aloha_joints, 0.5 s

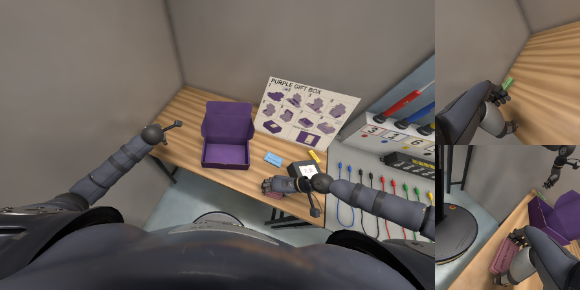R joints 23 69 -74 108 91 -28 -64, 301 -244 19, 0 0 -100, 16 99 0, 76, tips 15 0 125, 21 92 126, 4 91 125, -13 91 122, -27 90 109. L joints 11 41 -30 112 3 -84 74, 496 312 115, 6 2 -100, -80 -60 -6, 44, tips 15 -18 124, 21 -76 125, 4 -77 126, -12 -77 122, -27 -79 109. Torso joints 827. Base. Head 5 59. Camera 118 6 722, 52 4 -86, 9 -100 0
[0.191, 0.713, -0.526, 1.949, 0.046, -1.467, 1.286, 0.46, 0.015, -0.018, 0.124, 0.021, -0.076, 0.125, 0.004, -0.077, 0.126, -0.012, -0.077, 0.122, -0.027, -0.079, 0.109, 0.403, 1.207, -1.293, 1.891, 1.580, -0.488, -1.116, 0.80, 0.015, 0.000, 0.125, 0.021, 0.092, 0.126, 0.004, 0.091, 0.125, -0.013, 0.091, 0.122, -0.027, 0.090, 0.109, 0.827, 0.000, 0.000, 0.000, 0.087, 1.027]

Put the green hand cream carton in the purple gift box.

[0.453, 0.603, -0.475, 1.439, 0.086, -1.399, 1.269, 0.45, 0.015, -0.017, 0.124, 0.021, -0.076, 0.126, 0.004, -0.076, 0.125, -0.013, -0.077, 0.122, -0.027, -0.079, 0.109, 0.402, 1.203, -1.294, 1.886, 1.580, -0.488, -1.118, 0.64, 0.014, 0.009, 0.126, 0.021, 0.090, 0.126, 0.005, 0.085, 0.125, -0.012, 0.089, 0.122, -0.028, 0.091, 0.109, 0.828, 0.000, 0.000, 0.000, 0.088, 1.026]
